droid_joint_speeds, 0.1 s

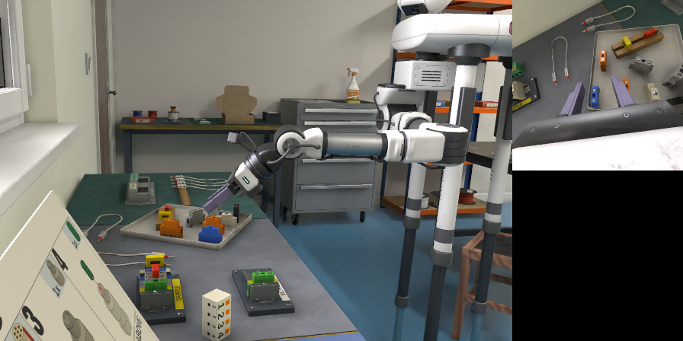R joints -100 87 90 95 86 42 9, 736 428 96, 75 0 -66, -1 -100 0, 49. Torso joints 579. Base. Camera 586 1443 396, 5 -98 -21, -100 -6 3

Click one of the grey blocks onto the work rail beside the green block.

[0.14, -0.18, -0.18, -0.15, -0.47, 0.35, 0.89, 0.55, 0.000, 0.000, 0.000, 0.00]
